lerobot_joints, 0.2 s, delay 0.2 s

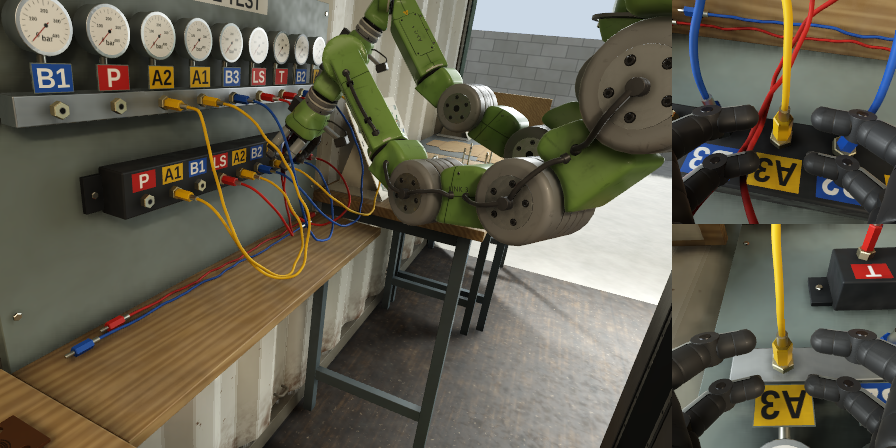R joints 17 36 62 42 136 139 25, 683 -338 362, 52 0 -85, 0 100 0, 35, tips 19 -25 132, 18 25 131, -18 22 131, -18 -22 131. L joints -32 36 28 65 129 121 79, 662 -111 222, 52 -13 -85, 0 99 -15, 33, tips 18 25 131, 18 -25 130, -18 -25 130, -18 22 130. Torso joints 663. Base. Camera 177 707 452, 37 -86 -36, -90 -43 10
{"right_j1.pos": 16.6, "right_j2.pos": 35.7, "right_j3.pos": 61.9, "right_j4.pos": 41.9, "right_j5.pos": 135.8, "right_j6.pos": 139.1, "right_j7.pos": 25.4, "right_grip.pos": 28, "right_thumb_x.pos": 18.6, "right_thumb_y.pos": -25.4, "right_thumb_z.pos": 131.8, "right_index_x.pos": 18.4, "right_index_y.pos": 25.4, "right_index_z.pos": 130.7, "right_middle_x.pos": -18.4, "right_middle_y.pos": 22.4, "right_middle_z.pos": 130.6, "right_ring_x.pos": -18.4, "right_ring_y.pos": -22.4, "right_ring_z.pos": 130.7, "left_j1.pos": -31.5, "left_j2.pos": 36.2, "left_j3.pos": 27.8, "left_j4.pos": 65.2, "left_j5.pos": 129.1, "left_j6.pos": 121.2, "left_j7.pos": 78.7, "left_grip.pos": 26, "left_thumb_x.pos": 18.2, "left_thumb_y.pos": 24.8, "left_thumb_z.pos": 130.5, "left_index_x.pos": 18.4, "left_index_y.pos": -24.5, "left_index_z.pos": 130.2, "left_middle_x.pos": -18.4, "left_middle_y.pos": -25.2, "left_middle_z.pos": 130.0, "left_ring_x.pos": -18.4, "left_ring_y.pos": 22.4, "left_ring_z.pos": 130.3, "t1.pos": 662.8, "forward.pos": 0.0, "left.pos": 0.0, "turn_left.pos": 0.0}

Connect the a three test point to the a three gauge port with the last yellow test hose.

{"right_j1.pos": 21.3, "right_j2.pos": 14.4, "right_j3.pos": 78.4, "right_j4.pos": 57.1, "right_j5.pos": 135.0, "right_j6.pos": 146.6, "right_j7.pos": 19.7, "right_grip.pos": 26, "right_thumb_x.pos": 18.6, "right_thumb_y.pos": -24.5, "right_thumb_z.pos": 130.4, "right_index_x.pos": 18.4, "right_index_y.pos": 24.8, "right_index_z.pos": 130.3, "right_middle_x.pos": -18.4, "right_middle_y.pos": 23.4, "right_middle_z.pos": 130.5, "right_ring_x.pos": -18.4, "right_ring_y.pos": -24.0, "right_ring_z.pos": 131.0, "left_j1.pos": -36.3, "left_j2.pos": 22.6, "left_j3.pos": 39.1, "left_j4.pos": 76.8, "left_j5.pos": 117.2, "left_j6.pos": 132.7, "left_j7.pos": 72.7, "left_grip.pos": 26, "left_thumb_x.pos": 18.2, "left_thumb_y.pos": 24.0, "left_thumb_z.pos": 130.2, "left_index_x.pos": 18.4, "left_index_y.pos": -24.3, "left_index_z.pos": 130.1, "left_middle_x.pos": -18.4, "left_middle_y.pos": -28.8, "left_middle_z.pos": 130.0, "left_ring_x.pos": -18.4, "left_ring_y.pos": 23.3, "left_ring_z.pos": 130.2, "t1.pos": 662.6, "forward.pos": -0.3, "left.pos": 0.1, "turn_left.pos": -0.1}
